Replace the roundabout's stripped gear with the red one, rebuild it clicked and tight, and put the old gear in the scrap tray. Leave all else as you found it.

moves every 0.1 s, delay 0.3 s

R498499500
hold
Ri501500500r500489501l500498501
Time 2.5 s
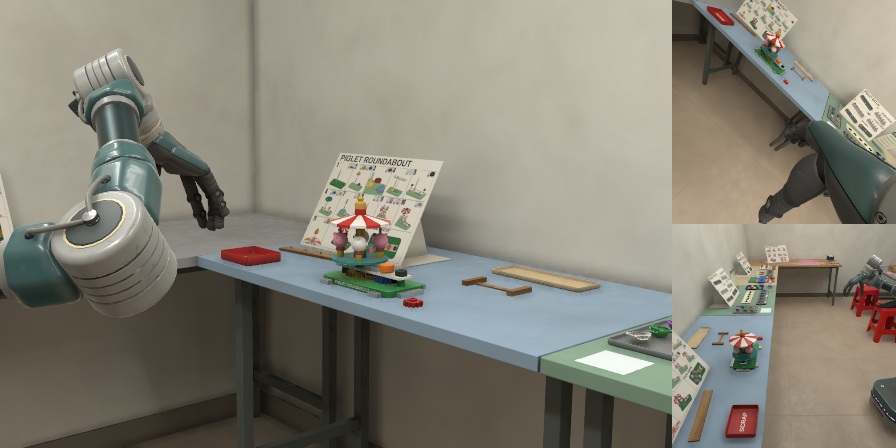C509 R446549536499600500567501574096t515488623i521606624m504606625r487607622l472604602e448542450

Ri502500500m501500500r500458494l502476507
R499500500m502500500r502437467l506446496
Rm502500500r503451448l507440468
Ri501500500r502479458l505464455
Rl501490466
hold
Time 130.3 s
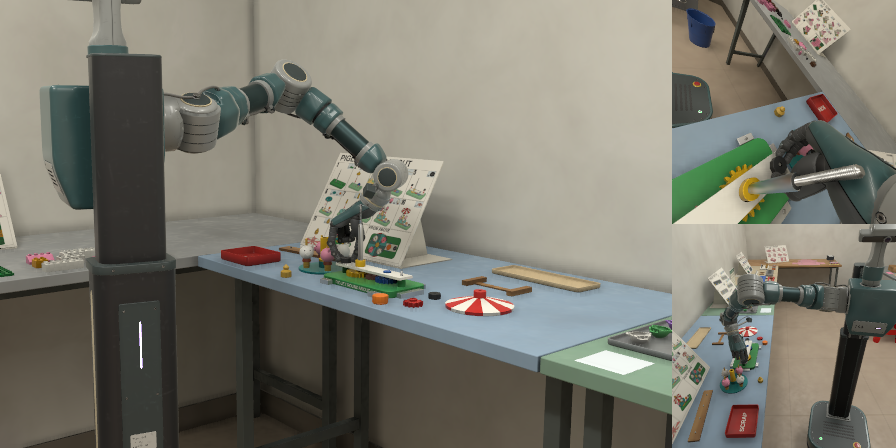C509 R510597729500600500405500531019t516530624i524565625m506562625r490540564l479539558e473498736

R499500499500450499500t499516495i499492498m500492497r500500497l500500498
R499500499500449499500t499514496i499493498m500493497r500500497l500500498
R500500499500449499500m500492497l500500498
R500500499499449500500t499517495i499491498m500491496r500501497l500501498
R500500499499449499500t500518495
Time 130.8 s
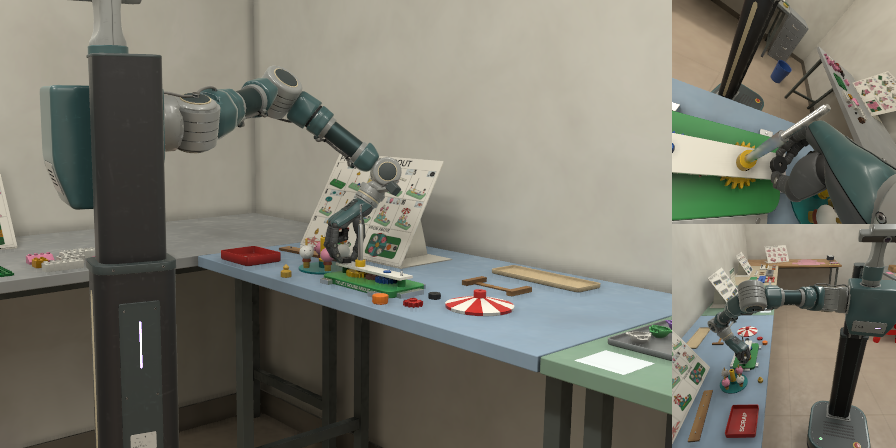C509 R510597729500600501412501453019t516529624i523565625m506562625r490540560l479539554e464501741

R500500499500449499500t500520493i499490497m500489495l500501499
R500500500500449499500r500501499l500501499
R500499500500452499500
R500499500500470499500r499502499l500501499
R500499500500489499500
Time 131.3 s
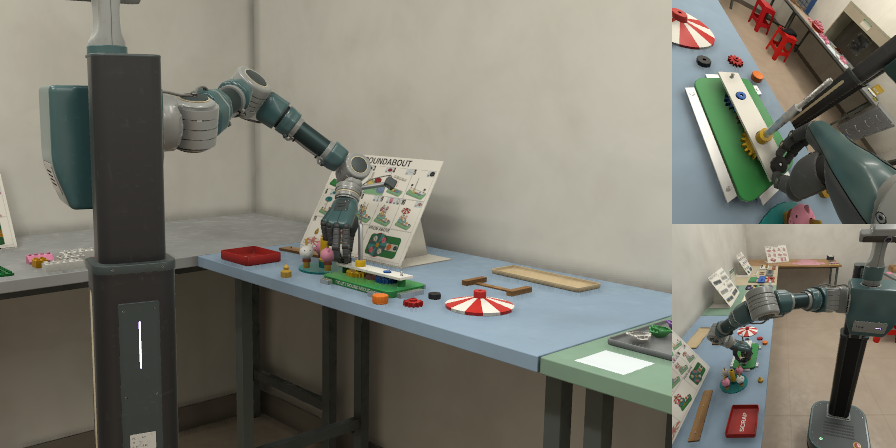C509 R509597729500600500485500401018t514530624i524564625m506562625r490541557l478541552e444500746

hold
hold
R501499500501502500500t501510498i499495499m500494498
R501498499501503500500t501500500i500500501m500499500
R501498499501507500500t500499500i500501500m500501500
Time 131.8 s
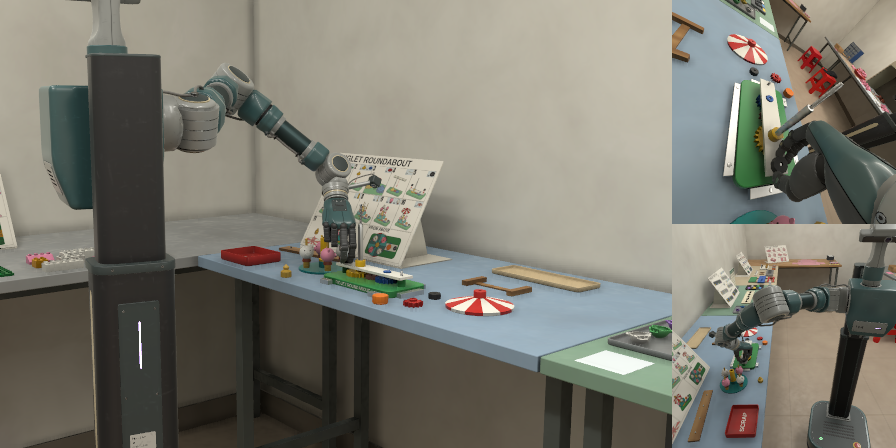C509 R509597729500600499513499401018t514530624i524564625m506563625r490543556l478542551e438499747

R501499500501514499500t500499500i500502500m500501500
R501500500501531499500t500498499i500502499m500501499
R500500499501546500500t500497500i500503500m500501499
R500500498501554501500i500503500m500502499
R499500498501555501500i500501500
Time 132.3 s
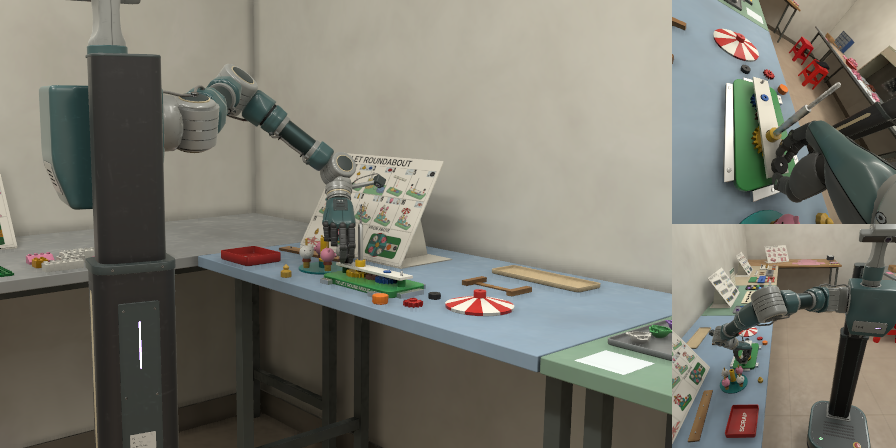C509 R510597729501600500490500401024t514528624i524567625m506566626r490543556l478542551e443500747

R499499499501556500500i500499500
R499499499501556500500
R499499498501556501500r500499501l500499501
R499500498501556501500t501499500m500501500r500498504l500498504
R499500498502556501500i500501500r500499504l500499503
